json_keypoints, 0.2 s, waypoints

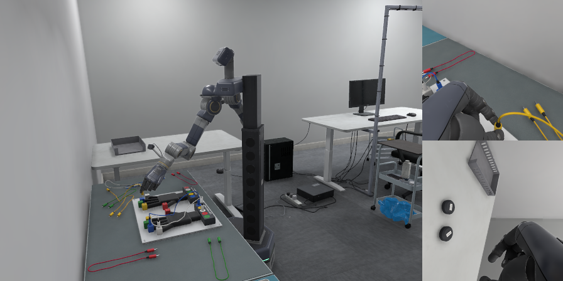R 321 -445 1075, 20 -61 -76, 95 31 0, 11, tips 15 28 124, 15 65 125, 6 44 74, -10 40 66, -21 39 59. L 242 733 874, 55 9 -83, 17 -99 0, 0, tips 15 -37 125, 16 -59 126, 7 -45 64, -10 -43 57, -22 -42 52. Base. Camera -558 1873 1451, 35 -90 -25, -93 -35 -4
{"right": {"points": [297.3, -371.4, 1166.6, 306.2, -450.0, 1075.1, 336.0, -440.4, 1075.0], "thumb": [15.0, 28.1, 124.3], "index": [15.1, 65.2, 125.3], "middle": [6.1, 43.6, 74.3], "ring": [-10.2, 40.1, 65.8], "little": [-21.3, 38.7, 59.2]}, "left": {"points": [176.0, 722.1, 973.5, 243.9, 723.6, 874.1, 240.5, 743.3, 874.1], "thumb": [15.3, -37.3, 124.6], "index": [16.3, -59.0, 126.3], "middle": [6.9, -45.3, 63.8], "ring": [-9.8, -43.1, 57.3], "little": [-21.8, -41.7, 51.9]}, "base": [0.0, 0.0, 0.000]}

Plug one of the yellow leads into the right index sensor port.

{"right": {"points": [297.7, -371.6, 1166.5, 306.7, -450.1, 1074.9, 336.3, -440.5, 1074.8], "thumb": [15.3, 28.4, 124.4], "index": [14.8, 65.4, 125.2], "middle": [6.1, 43.8, 73.7], "ring": [-10.3, 40.0, 65.7], "little": [-20.9, 38.7, 59.2]}, "left": {"points": [175.8, 721.5, 947.9, 243.6, 723.4, 848.4, 240.1, 743.2, 848.5], "thumb": [16.3, -51.3, 119.6], "index": [17.3, -45.0, 122.3], "middle": [6.9, -45.3, 62.8], "ring": [-9.8, -43.1, 56.3], "little": [-21.8, -41.7, 50.9]}}
